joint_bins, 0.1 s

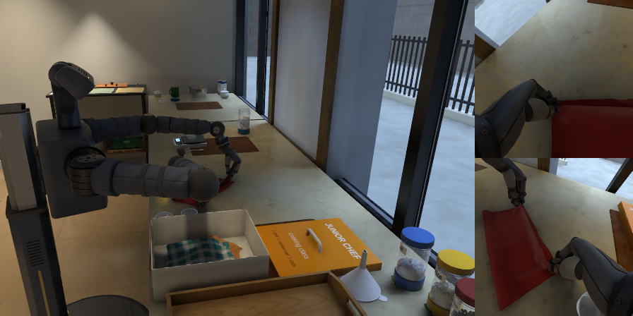R joints 90 39 -103 126 46 -70 122, 475 -49 34, -1 42 -91, 95 -26 -14, 0, tips 13 46 125, 22 50 126, 4 51 127, -12 47 122, -28 49 109. L joints 87 18 -91 49 98 -63 1, 688 95 34, -29 -3 -96, -83 51 24, 0, tips 16 -48 124, 22 -56 127, 4 -45 125, -13 -47 122, -28 -48 110. Torso joints 562. Base. Camera -28 -1275 707, 45 82 -35, 88 -48 1

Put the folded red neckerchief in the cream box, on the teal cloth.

128 129 128 128 128 129 127 0 127 118 130 128 132 128 128 134 130 128 132 128 127 133 129 128 128 128 128 128 128 128 0 127 138 130 129 122 129 128 121 130 128 123 128 127 125 128 128 128 128 128
